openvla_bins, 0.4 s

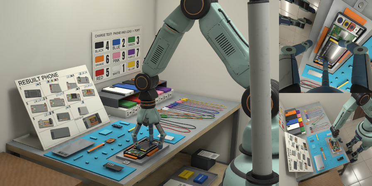R 41 198 1479, 5 97 22, -79 -9 60, 79, tips 0 -47 147, 41 24 147, -41 24 146. Base. Camera 614, 1 -96 -26

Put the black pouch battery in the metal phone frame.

119 119 141 107 124 136 142 128 128 128 128 128 128 128 128 128 128 128 128
